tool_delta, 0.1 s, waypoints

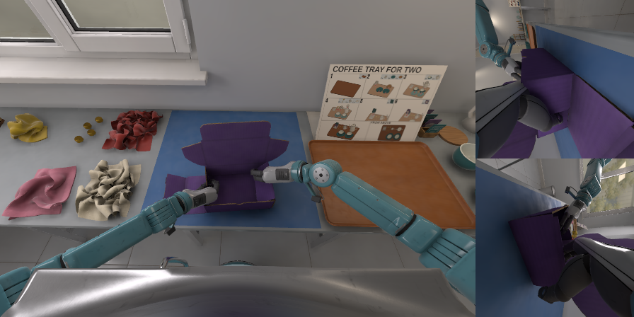R 102 596 339, -16 79 59, -98 -8 -15, 56, tips 15 11 124, 21 83 125, 4 82 125. L -107 619 301, -6 62 78, -100 0 -8, 0, tips 13 -40 123, 21 -52 125, 3 -52 124. Base. Head 0 56. Camera 1426, 0 83 56, 100 0 0

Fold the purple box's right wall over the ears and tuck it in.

R502491511504486499499t500500500i500497499m500501500 L508504507500502500500t506471486i498520489m502509495 B500500500 E502499
